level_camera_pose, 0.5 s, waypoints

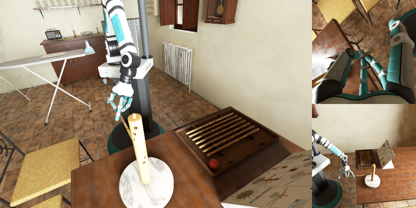R -221 426 622, -37 90 -22, 81 43 40, 5, tips 0 -11 146, 90 -29 145, 6 8 145, -6 8 146, -89 -29 145. Base. Camera 589, -4 55 84, 100 7 0
R445607406463590478581543540005t500500500i500500500m500500500r500500500l500500500 B500500500

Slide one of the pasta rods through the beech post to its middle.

R446607403463590478581543540012t500526480m491479485r510477482
